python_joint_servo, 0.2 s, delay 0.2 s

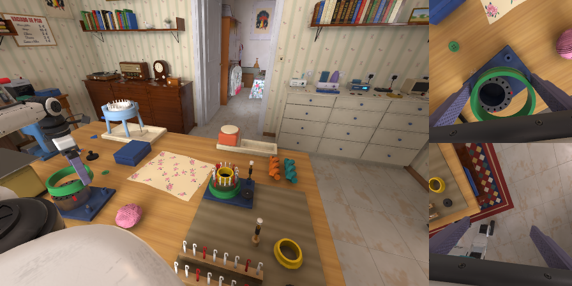R joints 129 46 -101 93 -62 106 -132, 433 -251 384, 0 0 -100, 0 -100 0, 128. L joints 84 115 -90 65 95 -86 -45, 113 769 141, 0 -1 -100, 9 -100 1, 124. Torso joints 384. Base. Head 46 32. Camera 133 65 575, 59 61 -52, 72 -70 0
right.servo_j([2.257, 0.810, -1.763, 1.625, -1.079, 1.851, -2.301])
right.gripper.move(0.128)
left.servo_j([1.471, 2.016, -1.579, 1.143, 1.662, -1.506, -0.786])
left.gripper.move(0.124)
torso.move(0.384)
base.move(0.000, 0.000, 0.000)
head.move(0.798, 0.551)

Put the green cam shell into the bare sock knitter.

left.servo_j([1.512, 1.957, -1.726, 0.960, 1.709, -1.414, -0.903])
left.gripper.move(0.120)
head.move(0.796, 0.553)
